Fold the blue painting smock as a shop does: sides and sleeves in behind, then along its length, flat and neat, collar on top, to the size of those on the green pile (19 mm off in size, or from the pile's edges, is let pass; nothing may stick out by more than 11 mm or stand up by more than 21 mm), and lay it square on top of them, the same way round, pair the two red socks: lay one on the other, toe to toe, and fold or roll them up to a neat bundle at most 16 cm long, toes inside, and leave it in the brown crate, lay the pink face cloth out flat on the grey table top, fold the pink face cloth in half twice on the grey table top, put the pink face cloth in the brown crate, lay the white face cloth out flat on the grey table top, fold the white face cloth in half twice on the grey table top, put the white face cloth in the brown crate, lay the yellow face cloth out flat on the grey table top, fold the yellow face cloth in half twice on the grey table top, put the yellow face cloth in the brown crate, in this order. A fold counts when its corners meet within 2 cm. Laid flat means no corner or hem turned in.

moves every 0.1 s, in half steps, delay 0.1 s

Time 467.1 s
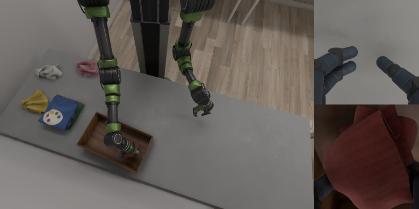C570 R459750261500600500412500548038t500471645i512526647m488527647e436676354 L573741317495598483599503488026t500522646i512479647m488479647e539698412

R502530511
R502528511
R501518506
R499508504
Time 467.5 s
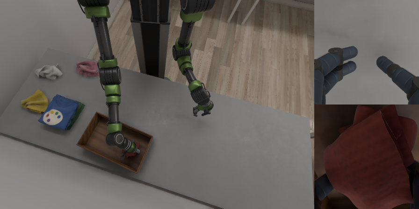C570 R460756263500600500412500547038t500471645i512526647m488527647e436676354 L573741317495598483599503488026t500522646i512479647m488479647e539698412

hold
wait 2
Rt500500501i500500499
Rt500490503i500510502m500510502
Rt500475503i500530502m500527502
